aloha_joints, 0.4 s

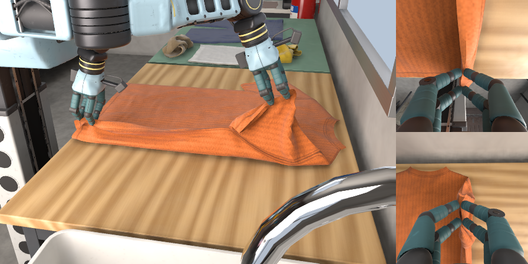R joints 93 27 -94 78 -107 74 -33, 636 -120 995, 42 -2 -91, -4 -100 0, 0, tips 19 -10 129, 19 6 127, -19 8 128, -19 -9 129. L joints 85 -7 -102 112 -86 76 25, 162 -98 900, -24 1 -97, -4 -100 0, 0, tips 18 9 129, 19 -7 128, -19 -6 128, -19 6 128. Torso joints 703. Base. Camera 585 -943 1335, -14 87 -47, 99 15 -1
[1.489, -0.126, -1.774, 1.950, -1.502, 1.320, 0.440, 0.00, 0.018, 0.009, 0.129, 0.019, -0.007, 0.128, -0.019, -0.006, 0.128, -0.019, 0.006, 0.128, 1.630, 0.464, -1.644, 1.356, -1.870, 1.283, -0.579, 0.00, 0.019, -0.010, 0.129, 0.019, 0.006, 0.127, -0.019, 0.008, 0.128, -0.019, -0.009, 0.129, 0.703, 0.000, 0.000, 0.000]

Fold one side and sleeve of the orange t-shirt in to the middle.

[1.494, -0.097, -1.776, 1.988, -1.506, 1.317, 0.448, 0.00, 0.018, 0.001, 0.126, 0.019, 0.004, 0.123, -0.019, 0.005, 0.123, -0.019, -0.005, 0.123, 1.623, 0.406, -1.633, 1.314, -1.853, 1.264, -0.653, 0.00, 0.019, 0.011, 0.117, 0.019, -0.022, 0.108, -0.019, -0.022, 0.108, -0.019, 0.022, 0.108, 0.703, 0.000, 0.000, 0.000]
